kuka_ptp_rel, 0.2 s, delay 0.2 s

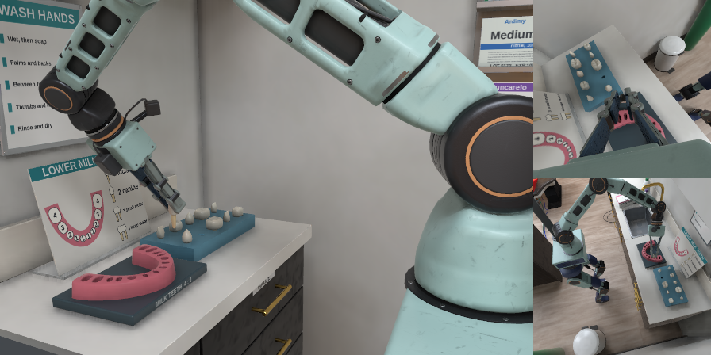R joints -13 49 -28 79 -19 66 110, 562 -209 1005, -20 -60 -78, -95 32 0, 14. Torso joints 388. Base. Camera 47 504 1232, 40 -89 -21, -91 -41 -1

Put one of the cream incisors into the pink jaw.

PTP_REL {A1 -2.80, A2 1.08, A3 0.63, A4 -1.50, A5 2.37, A6 4.38, A7 5.96}
GRIP(8.8)
SET_torso({t1 -1.3})
